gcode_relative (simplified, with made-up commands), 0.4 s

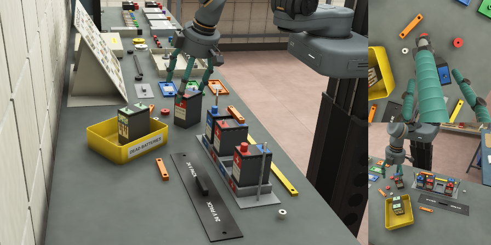R 531 69 102, 18 -25 -95, -39 -91 16, 98. Camera 779 1178 561, -20 -87 -45, -98 21 4

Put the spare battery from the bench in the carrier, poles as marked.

G91 G1 X0.0 Y-0.6 Z-0.2 A0.0 B0.0 C0.0 S70.3
